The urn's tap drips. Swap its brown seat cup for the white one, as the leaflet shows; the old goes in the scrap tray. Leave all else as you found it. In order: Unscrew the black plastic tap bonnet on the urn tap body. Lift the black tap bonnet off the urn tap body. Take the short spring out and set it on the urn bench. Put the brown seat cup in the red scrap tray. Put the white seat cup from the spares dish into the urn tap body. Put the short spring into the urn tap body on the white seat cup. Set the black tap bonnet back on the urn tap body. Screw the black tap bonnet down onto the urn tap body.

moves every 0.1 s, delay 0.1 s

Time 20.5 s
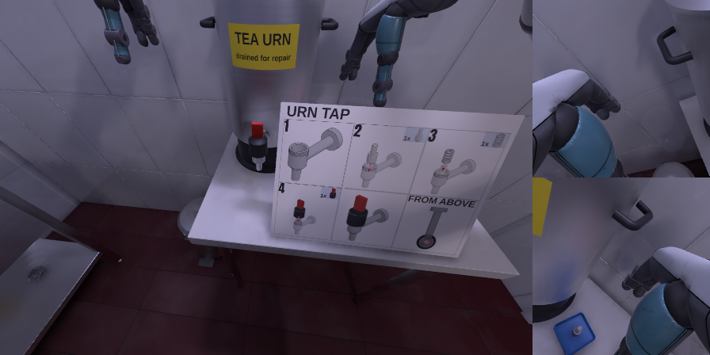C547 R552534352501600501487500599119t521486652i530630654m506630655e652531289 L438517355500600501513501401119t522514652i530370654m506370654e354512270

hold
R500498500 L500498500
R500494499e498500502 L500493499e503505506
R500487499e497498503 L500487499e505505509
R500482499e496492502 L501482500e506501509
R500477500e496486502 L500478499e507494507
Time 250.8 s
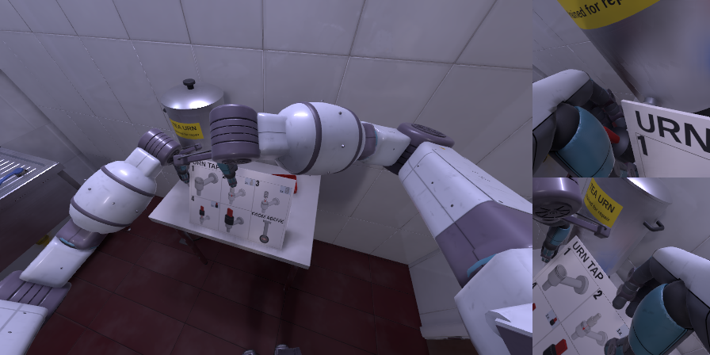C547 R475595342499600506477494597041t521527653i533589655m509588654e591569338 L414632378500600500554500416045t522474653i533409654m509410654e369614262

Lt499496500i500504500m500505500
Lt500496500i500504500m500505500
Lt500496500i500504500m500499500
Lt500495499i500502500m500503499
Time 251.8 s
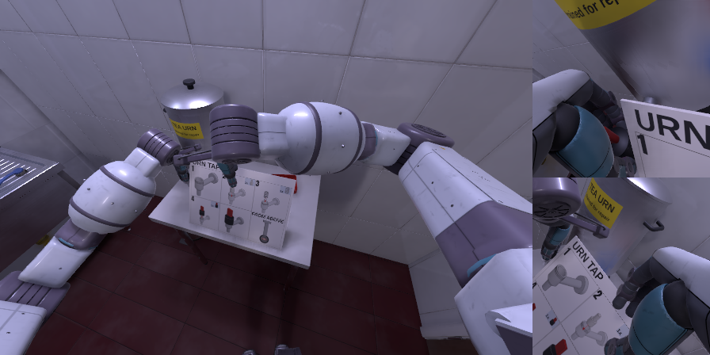C547 R475595342499600506477494597041t521527653i533589655m509588654e591569338 L414632378500600500550500413032t522468653i534416654m509416654e368614261

L500500500500511500500t501474492i498512497m500513496
L500500500500515500500t500470490i498514496m500514495
L501500500500519499500t500467489i498516496m499515495
L500500500500522499500
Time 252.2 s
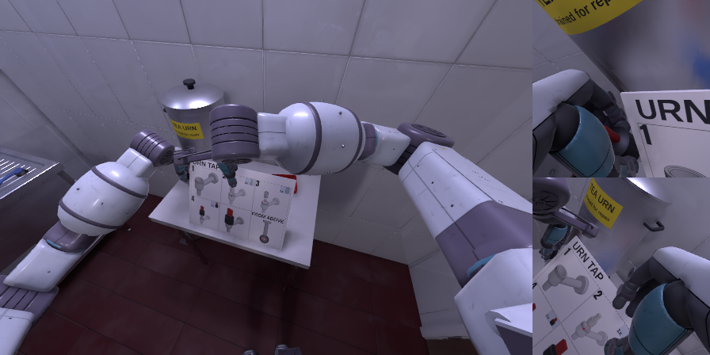C547 R475595342499600506477494597041t521527653i533589655m509588654e591569338 L413632378499600499532500405031t524467653i533415654m509417654e364611258

L500500501500522499500t499468489
L500500501500517499500
L501500501500511499500
L501500500500508499500t496468489
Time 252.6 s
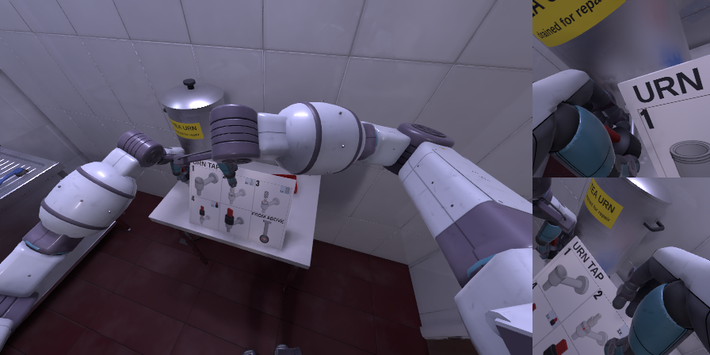C547 R475595342499600506477494597041t521527653i533589655m509588654e591569339 L413632378500600500511500401031t526468653i533415654m507418654e361608256

L501500500500508500500
L501500500500508500500
L501500500500508500500t493468489m501513495
L501500501500509499500
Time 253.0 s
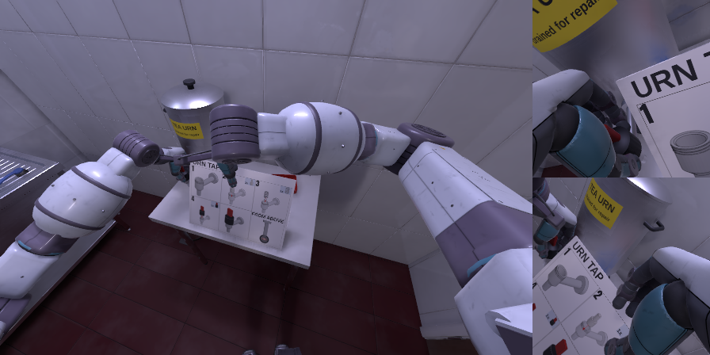C547 R475595342499600506477494597041t521527653i533589655m509588654e591569338 L413632378499600500502500400030t528467653i533415654m507419654e359607255

L500500500500499500500t490468489
hold
L501500500t488468489
hold
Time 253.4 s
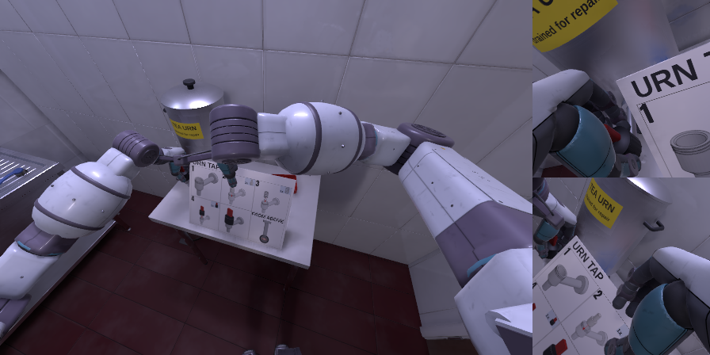C547 R475595342499600506477494597041t521527653i533589655m509588654e591569338 L413632378499600500503500400030t528467653i533415654m507419654e359607254

hold
Lt495478493i499512497m501509496
Lt497493498i500503499m500503499
Lt500501500i500499500m500499500
hold
Lt499500500i500499500m500499500
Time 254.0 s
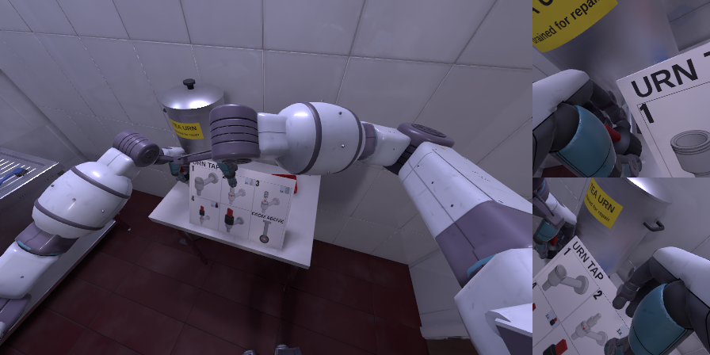C547 R475595342499600506477494597041t521527653i533589655m509588654e591569338 L413632378499600500502500400033t529468653i534414654m507418654e359607254

Lt499500500m500499500
Lt499503500i500497500m500497500
Lt496508500i500494500m501491500
Lt494512500i500490500m502487500
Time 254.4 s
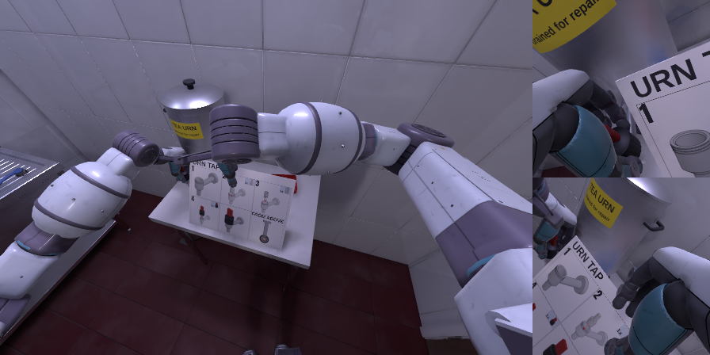C547 R475595342499600506477494597041t521527653i533589655m509588654e591569338 L413632378499600500502500400038t528471653i534411654m507415654e359607254

Lt495509500
Lt497504500i500496500m501496500
Li499500500
L500497500t499500500i500501500
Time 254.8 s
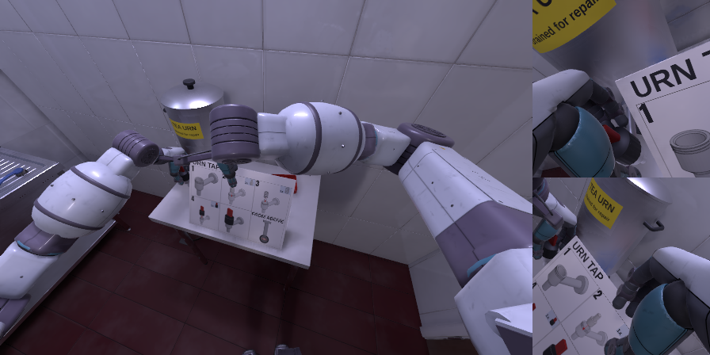C547 R475595342499600506477494597041t521527653i533589655m509588654e591569338 L413632378499600500501500400058t523481653i534403654m509403654e359607254

L499487500
L499474500
L499459501
L498449498
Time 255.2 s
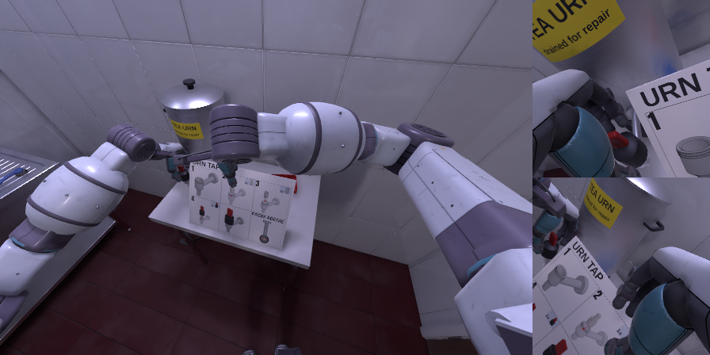C547 R475595342499600506477494597041t521527653i533589655m509588654e591569338 L413625378499600500501500400057t522481653i534403654m509404654e358605256

L494446487
L491450474
L488462463
L488473460
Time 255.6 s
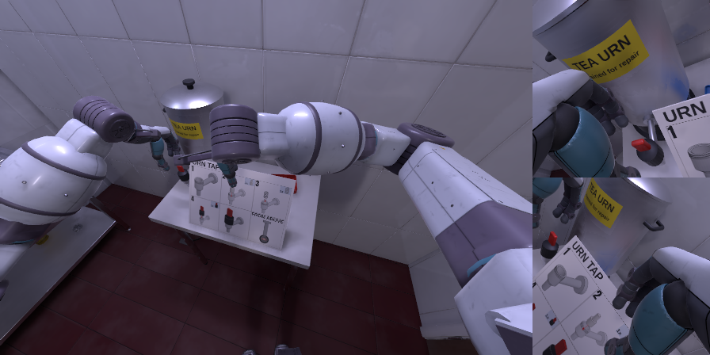C547 R475595342499600506477494597041t521527653i533589655m509588654e591569338 L410605371499600500501500400057t522481653i534403654m509404654e354598257

L490484466
L494490477
L497497489
hold
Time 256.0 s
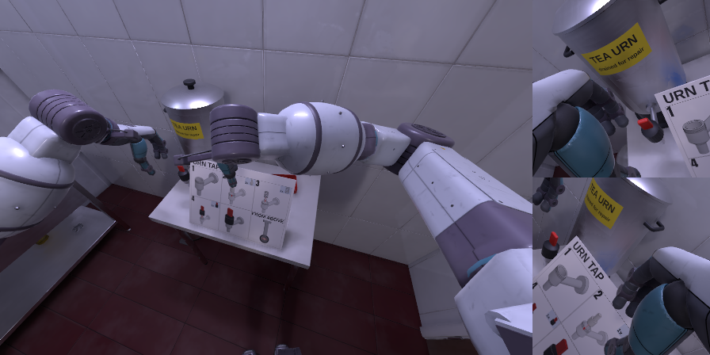C547 R475595342499600506477494597041t521527653i533589655m509588654e591569339 L407598359499600500501501400057t522481653i534403654m509404654e347592248

hold
L500500500
hold
hold
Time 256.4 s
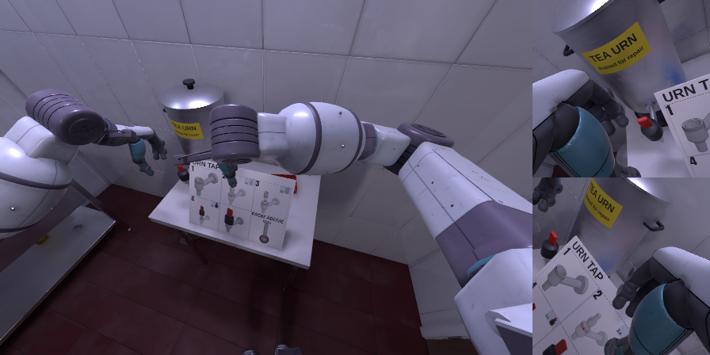C547 R475595342499600506477494597041t521527653i533589655m509588654e591569338 L407598359499600500501500400057t522481653i534403654m509404654e347591247

hold
L500500500
hold
hold
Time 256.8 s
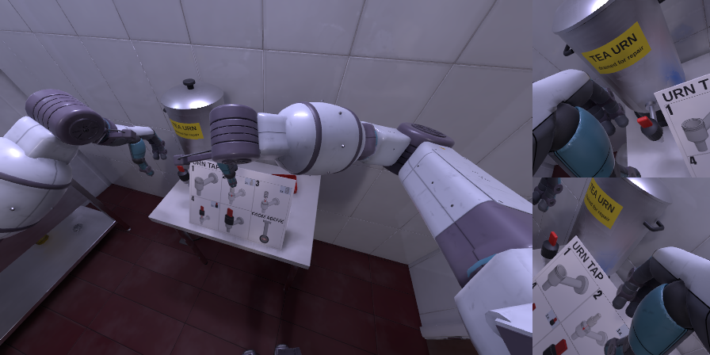C547 R475595342499600506477494597041t521527653i533589655m509588654e591569338 L407598359499600500501500400057t522481653i534403654m509404654e347591247

hold
hold
hold
hold
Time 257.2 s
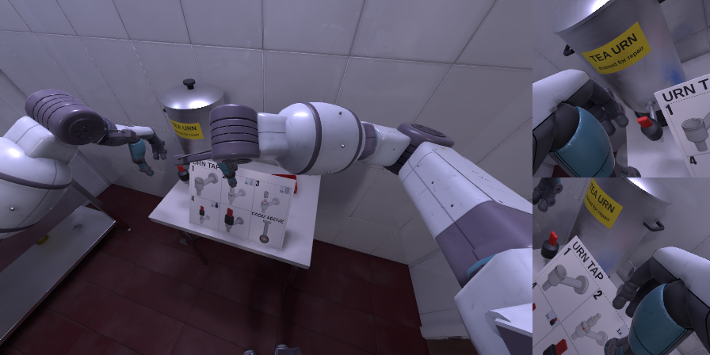C547 R475595342499600506477494597041t521527653i533589655m509588654e591569339 L407598359499600500501500400057t522481653i534403654m509404654e347591247

done
